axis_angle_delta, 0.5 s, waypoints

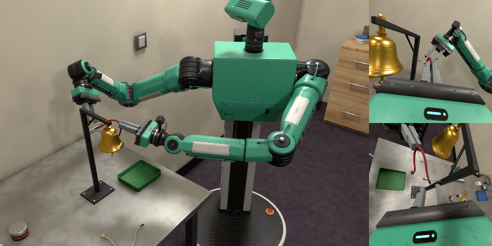R 319 -618 317, 64 35 -68, 76 -36 54, 27. L 350 -490 317, -20 -96 20, -98 21 1, 5. Camera 1403 -164 987, -85 -8 -52, -9 100 0

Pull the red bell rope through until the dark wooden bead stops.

right position: 0.0 0.0 0.0
left position: 1.4 2.4 0.7; rotation: 0.04 0.04 -1.00 3.9; gripper: 0.0
